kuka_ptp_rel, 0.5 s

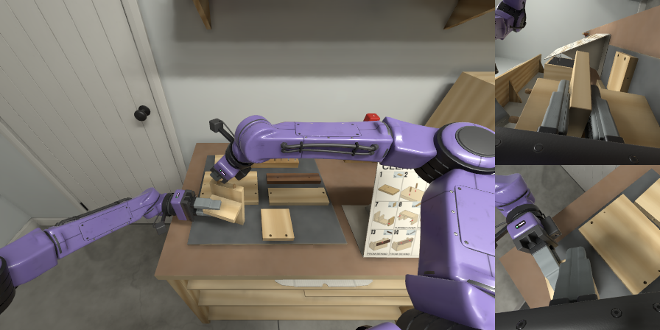R joints 115 44 76 114 -73 -63 -134, 519 -41 224, 43 41 -80, 71 -71 2, 0. L joints 82 31 71 78 32 -78 -6, 477 -26 130, -36 -93 1, 1 -1 -100, 22. Torso joints 746. Base. Head -15 43. Camera 126 -22 618, 71 -20 -68, -27 -96 0

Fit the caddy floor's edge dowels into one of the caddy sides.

R: PTP_REL {A1 4.32, A2 0.21, A3 1.28, A4 -1.20, A5 8.11, A6 -4.71, A7 1.23}
R: GRIP(21.2)
L: PTP_REL {A1 0.30, A2 0.64, A3 -0.07, A4 1.28, A5 -0.32, A6 0.77, A7 -0.48}
L: GRIP(0.0)
